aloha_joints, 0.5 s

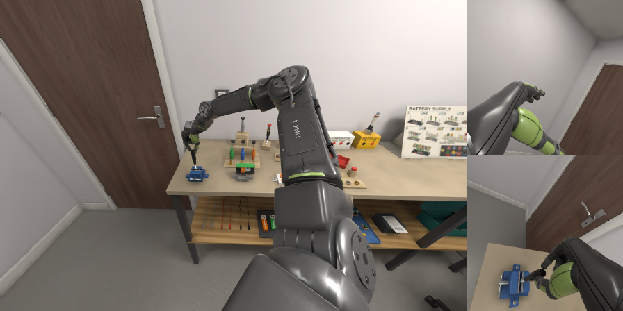R joints -43 130 18 79 133 -30 -10, 577 -429 1012, 1 0 -100, 99 15 1, 7, tips 17 31 124, 16 62 125, 6 45 70, -9 42 62, -22 40 57. L joints 42 71 10 142 49 -69 112, 413 272 1335, 78 -61 -16, -62 -68 -40, 96, tips 15 12 123, 21 -106 124, 4 -106 125, -13 -107 122, -28 -104 102. Torso joints 407. Base. Head -53 35. Camera 75 -71 1394, 49 -65 -57, -80 -60 0
[0.728, 1.244, 0.176, 2.470, 0.848, -1.210, 1.957, 1.00, 0.015, 0.012, 0.123, 0.021, -0.106, 0.124, 0.004, -0.106, 0.125, -0.013, -0.107, 0.122, -0.028, -0.104, 0.102, -0.746, 2.270, 0.311, 1.382, 2.322, -0.530, -0.170, 0.08, 0.017, 0.031, 0.124, 0.016, 0.062, 0.125, 0.006, 0.045, 0.070, -0.009, 0.042, 0.062, -0.022, 0.040, 0.057, 0.407, 0.000, 0.000, 0.000, -0.923, 0.611]

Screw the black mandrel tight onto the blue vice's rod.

[0.728, 1.244, 0.175, 2.470, 0.848, -1.210, 1.957, 1.00, 0.015, 0.012, 0.123, 0.021, -0.106, 0.124, 0.004, -0.106, 0.125, -0.013, -0.107, 0.122, -0.028, -0.104, 0.102, -0.746, 2.271, 0.311, 1.381, 2.322, -0.530, -0.170, 0.00, 0.003, 0.038, 0.124, 0.028, 0.057, 0.125, 0.006, 0.045, 0.069, -0.009, 0.042, 0.062, -0.021, 0.041, 0.057, 0.407, 0.000, 0.000, 0.000, -0.921, 0.611]
